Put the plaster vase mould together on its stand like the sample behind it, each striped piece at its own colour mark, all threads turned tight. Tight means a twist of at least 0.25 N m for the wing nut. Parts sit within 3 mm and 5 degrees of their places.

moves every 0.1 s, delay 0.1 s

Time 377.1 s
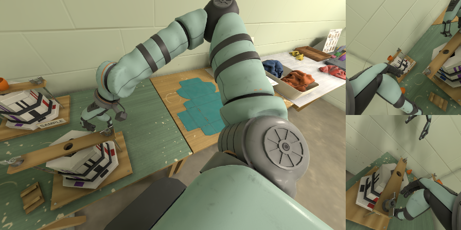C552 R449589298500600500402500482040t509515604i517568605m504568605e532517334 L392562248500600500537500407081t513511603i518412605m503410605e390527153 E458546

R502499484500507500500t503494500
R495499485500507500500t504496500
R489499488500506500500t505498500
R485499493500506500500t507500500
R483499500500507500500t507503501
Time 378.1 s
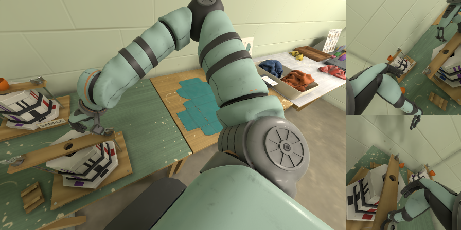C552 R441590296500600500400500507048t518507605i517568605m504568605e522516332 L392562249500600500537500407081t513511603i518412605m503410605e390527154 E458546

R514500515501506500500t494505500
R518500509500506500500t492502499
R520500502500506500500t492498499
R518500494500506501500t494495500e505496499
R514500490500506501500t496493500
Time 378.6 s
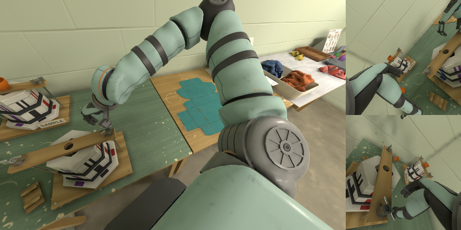C552 R447589302500600500402500519037t514518604i517568605m504568605e529516333 L392562249500600500537500407081t513511603i518412605m503410605e390527154 E458546

R509499492500504500500t499493500
Rt501493500
hold
Rt503496501
R501499499t504497501
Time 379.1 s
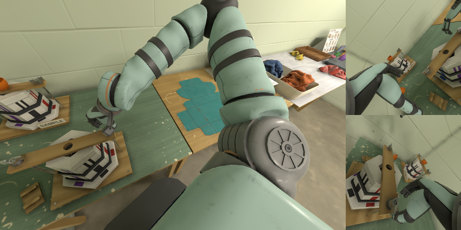C552 R451590299500600500403500525045t508510604i517568605m504568605e529514332 L392562248500600500537500407081t513511603i518412605m503410605e390527153 E458546

Rt505498501
Rt505500500
R501499498
R500499492500503500500t504501500
R498499487500506500500t504502500
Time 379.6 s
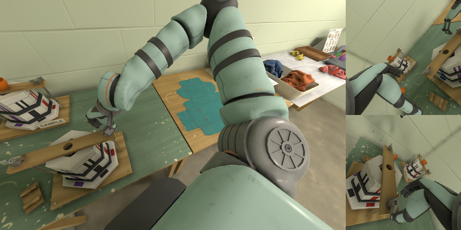C552 R451590299500600500403500525047t511508604i517568605m504568605e529514332 L392562248500600500537500407081t513511603i518412605m503410605e390527153 E458546

R493499486500507500500
R488498489500507500500
R485498495500507500500t504503500
R484499502500507500500
R487499510501506501500
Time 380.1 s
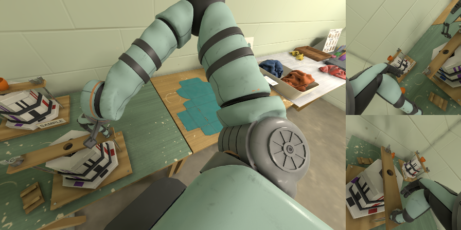C552 R446590294501600500407501537048t513507604i517568605m504568605e519513329 L392562248500600500537500407081t513511603i518412605m503410605e390527153 E458546

R491499515501506501500t502505500
R498499518500507500500t500506500
R504499519500507500500t498507500
R511499516500507501500
R516499512500506501500t495504500
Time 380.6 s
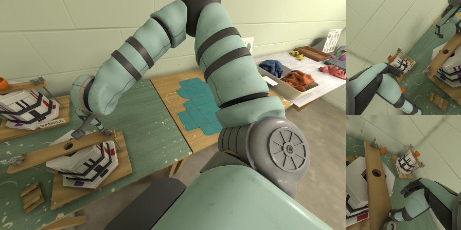C552 R442590302501600500412501548045t518510604i517568605m504568605e518513329 L392562249500600500537500407081t513511603i518412605m503410605e390527154 E458546

R519499506500506500500t494502500
R521500500500506500500t493500500
R519500493500506500500t494497500
R514500487500506500500t495495500
R506499483501506500500t497493500
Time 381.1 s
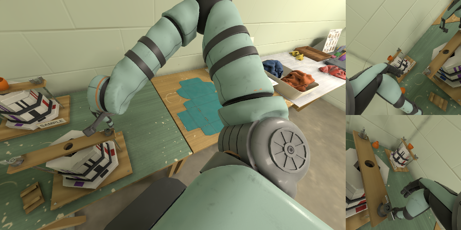C552 R451590303500600499419500559038t512517604i517568605m504568605e523511329 L392562248500600500537500407081t513511603i518412605m503410605e390527153 E458546

R499499483501507500500t500493500
R493499486500507500500t502493500
R488499490500506500500t503495500
R485499497500504500500t505496501
R484499503500502500500t506499501
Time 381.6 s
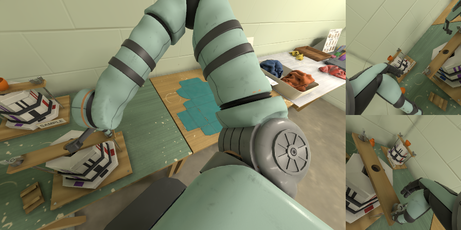C552 R449590296500600500427500569047t507508604i517568605m504568605e513508324 L392562248500600500537500407081t513511603i518412605m503410605e390527154 E458546

R487499509t507502501
R492498515t506505500
R498498517t505508500
R505499517t502509500
R512499514t499509500
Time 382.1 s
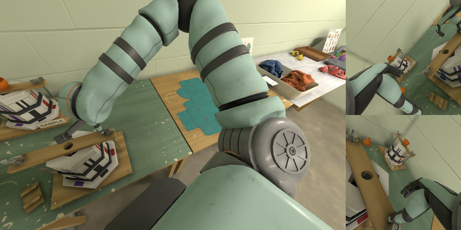C552 R443590302501600500428501570051t516504605i517568605m504568605e513510325 L392562249500600500537500407081t513511603i518412605m503410605e390527154 E458546

R516499510t497508500e515497505
R519500503t495506500e512497503
R520500497t493503500
R517501490t492499500
R512500485t493496500
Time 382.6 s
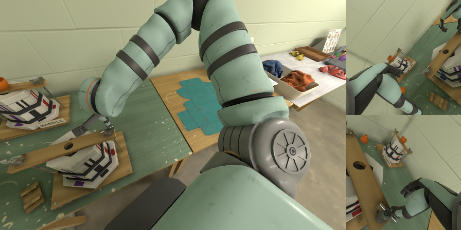C552 R450590305500600500429500570038t517518604i517568605m504568605e520509327 L392562249500600500537500407081t513511603i518412605m503410605e390527154 E458546

R504499482t496494500
R497499482t498493500
R493499485t501493500
R490499490t503493500
R489499496t505495500
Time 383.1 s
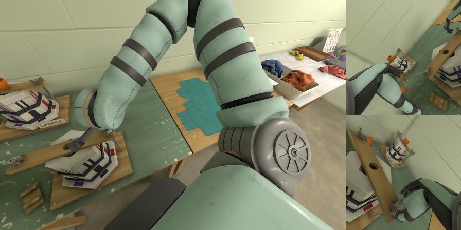C552 R451590297500600500428500570043t507512604i517568605m504568605e514507324 L392561248500600500537500407081t513511603i518412605m503410605e390527153 E458546

R489499500t506498500
R490499503t508501500
R492499504t509503501
R494498503t509506501
R497498502t509508501
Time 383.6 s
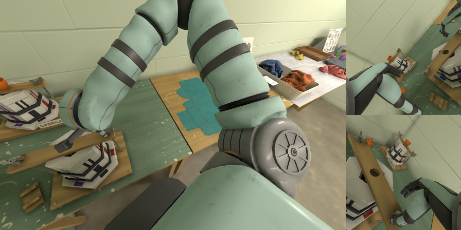C552 R445590297501600500428500570052t509503604i517568605m504568605e510509323 L392561248500600500537500407081t513511603i518412605m503410605e390527154 E458546

R498499501t509511500
Rt509514500
Rt509515500
Rt507516500
Rt507517500
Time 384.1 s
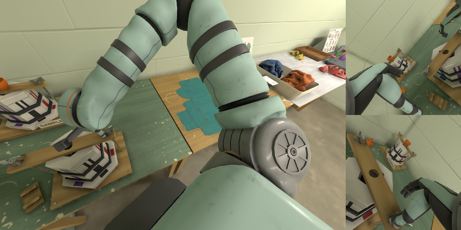C552 R444590297501600500428501569053t512503604i517568605m504568605e510509323 L391561249500600500537500407081t513511603i518412605m503410605e389527154 E458546

Rt507518499
R497498502t506518499
R496498504t506519499
R495498505t505519498
R494498505t505520498
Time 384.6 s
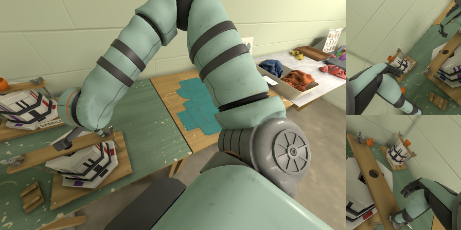C552 R444590298501600500428501569050t514506605i517568605m504568605e510509324 L391561249500600500537500407081t513511603i518412605m503410605e389527154 E458546

R494499506t504521498
R494499507t504523498
R494498507t504524497
R495498508t503526497
R495499509t503528496
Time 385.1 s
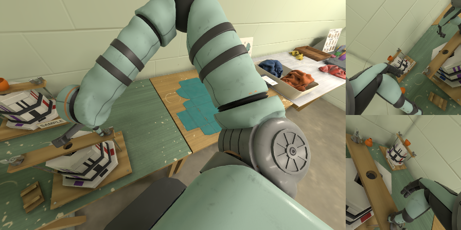C552 R442590300501600500428501569052t515503605i517568605m504568605e510510325 L391561249500600500537501407081t513511603i518412605m503410605e389527155 E458546

R494499509t502530496
R494498510t501533495
R495498510t501534495
R495499511t500536494
R495499513t499538493
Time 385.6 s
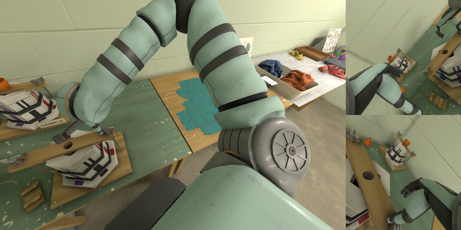C552 R442591301501600499428501570054t516501604i517568605m504568605e510511326 L391561249500600501537501407081t513511603i518412605m503410605e389527155 E458546

R495498514t499539493
R499500502500500500500t497540492
hold
Rt496536492
Rt496534492
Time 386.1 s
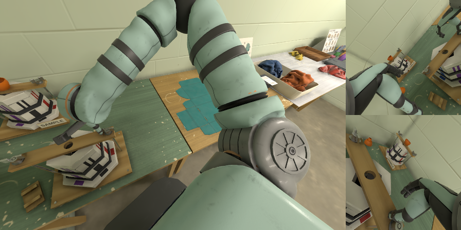C552 R442591301501600499428501570048t516507604i517568605m504568605e510511326 L391561249500600501537501407081t513511603i518412605m503410605e389527155 E458546

Rt495533492
hold
Rt495533492
Rt495532493
Rt494532493
R498500508
R500499505501500501500t494532493
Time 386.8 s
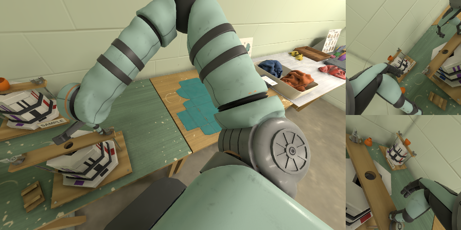C552 R442591301501600499428502570048t514508604i517568605m504568605e510511326 L391561249500600501537501407081t513511603i518412605m503410605e389527155 E458546

R502499503t493531493
R504498502501500501500
R504496501
R502490502t494524494
R501485504t494521494
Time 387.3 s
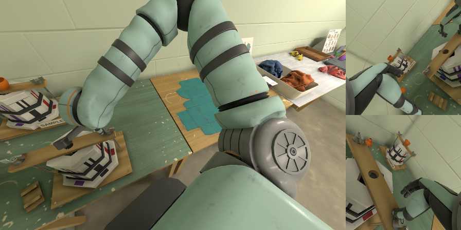C552 R444590298500600500429501570039t513517604i517568605m504568605e511509324 L392562249500600500537500407081t513511603i518412605m503410605e390527155 E458546

R501483505t494519495
R501484505t493517495
R501489505t493515496
Rt496505499
Rt504485503
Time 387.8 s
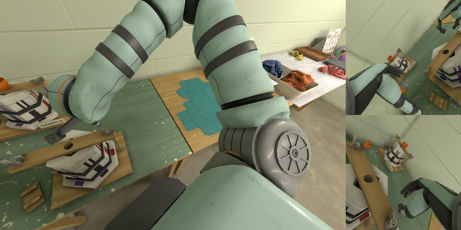C552 R444584299500600500429500570024t506531601i517568605m504568605e514506323 L392562249500600500537500407081t513511603i518412605m503410605e390527154 E458546

Rt506481503
Rt505485502
Rt503492501
hold
hold
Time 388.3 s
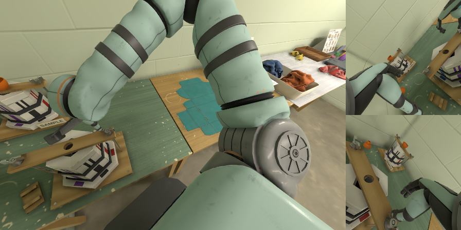C552 R444584298500600500428500570043t513512604i517568605m504568605e514505323 L392562248500600500537500407081t513511603i518412605m503410605e390527154 E458546

Rt500499500
hold
R502498499
hold
hold
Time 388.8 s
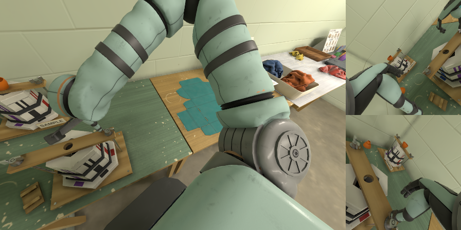C552 R445584298500600500429500570045t513511605i517568605m504568605e514505323 L392562248500600500537500407081t513511603i518412605m503410605e390527154 E458546

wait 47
E506500
E524500
E553500
E585500
E614500
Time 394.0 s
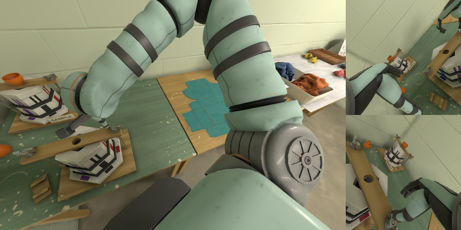C552 R452584303500600500435500576045t513511604i517568605m504568605e523505321 L394561258500600500528500404081t513511603i518412605m503410605e384527164 E463546

E636500
E648500
E650500
E642500
E623500
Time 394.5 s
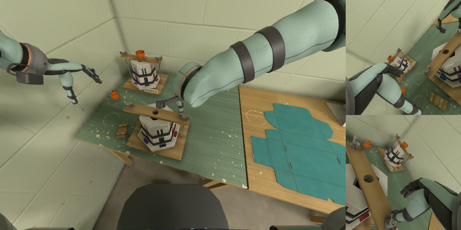C554 R515583315500600500501500600045t513511604i517568605m504568605e581504282 L442561319500600500458500409081t513511603i518412605m503410605e373526255 E504546

E596500
E563500
hold
hold
hold
